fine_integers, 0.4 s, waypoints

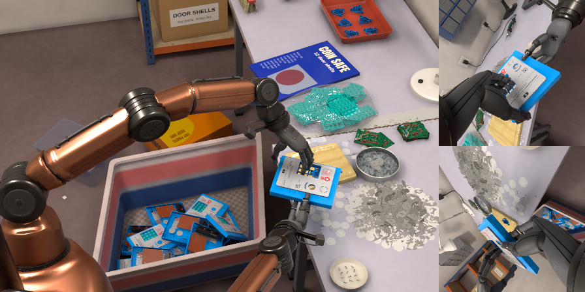R 687 130 130, 49 79 37, 20 31 -93, 0, tips 14 33 104, 17 42 104, 4 47 105, -11 42 101. L 669 228 151, -10 -2 -99, -82 57 7, 62, tips 12 -1 104, 18 -77 105, 3 -75 105, -11 -75 102. Camera 283 -954 1419, 12 71 -70, 98 -19 -2
68739,12984,13000,-11641,3302,-4963,0,1377,3319,10387,1709,4244,10444,441,4686,10474,-1086,4159,10139,66916,22792,15062,14180,-26929,-454,6235,1223,-99,10439,1782,-7701,10523,321,-7487,10525,-1075,-7498,10249

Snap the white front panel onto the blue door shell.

68710,13017,13007,-11628,3300,-4956,0,1620,6495,8498,1553,2524,9508,427,3643,9928,-1009,3830,9987,66917,22672,15871,14178,-26932,-451,5880,1239,-289,10466,1786,-7546,10530,325,-7517,10526,-1066,-7489,10236
